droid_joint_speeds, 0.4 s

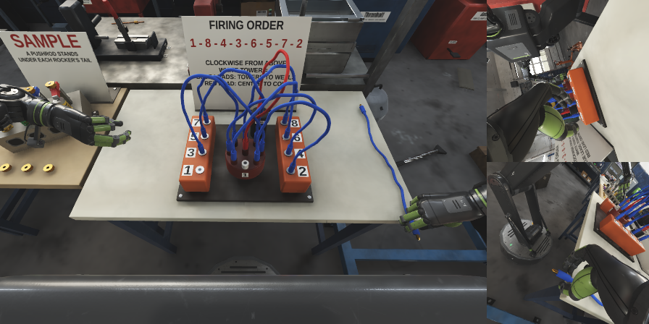R joints -34 114 -30 94 -6 51 37, 241 -466 872, -3 0 -100, 3 100 0, 24, tips 15 27 124, 24 67 125, 6 66 126, -10 40 65, -21 39 59. L joints 86 68 -109 68 -15 84 -2, 472 340 1001, 55 -67 -50, 77 64 0, 40, tips 15 -19 125, 24 -74 125, 6 -74 126, -10 -40 66, -22 -40 59. Torso joints 473. Base. Head 0 57. Camera 92 0 1428, 54 0 -84, 0 -100 0

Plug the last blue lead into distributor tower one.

[-0.02, 0.00, 0.01, -0.02, -0.01, 0.02, 0.01, 0.87, 0.000, 0.009, 0.000, 0.000, -0.009, 0.000, 0.000, -0.014, 0.000, 0.000, 0.000, 0.000, 0.000, 0.000, 0.000, 0.00, 0.00, 0.00, 0.00, 0.00, 0.00, 0.00, 0.58, 0.000, 0.000, 0.000, 0.000, 0.000, 0.000, 0.000, 0.000, 0.000, 0.000, 0.000, 0.000, 0.000, 0.000, 0.000, 0.000, 0.000, 0.000, 0.000, 0.00, 0.00]
